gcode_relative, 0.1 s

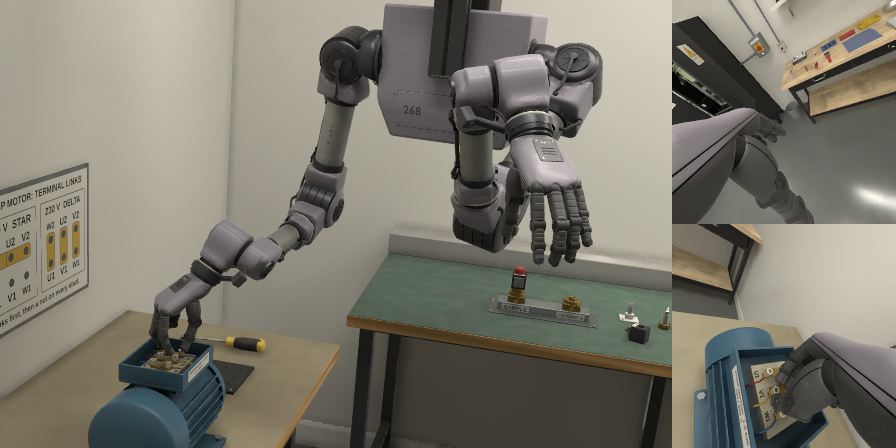R 379 -393 226, -1 -1 -100, 81 -59 -1, 14, tips 15 32 124, 22 61 125, 5 61 125, -11 40 66, -27 38 59. L 564 263 599, 0 0 -100, -80 -61 0, 96, tips 15 12 123, 26 -105 124, 5 -106 125, -16 -106 122, -40 -102 103. Base. Camera 1638 436 883, -89 -37 -26, -40 91 7

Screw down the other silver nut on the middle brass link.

T1 G91 G1 X-0.3 Y0.3 Z-0.4 A0.3 B-0.4 C10.8 S13.9
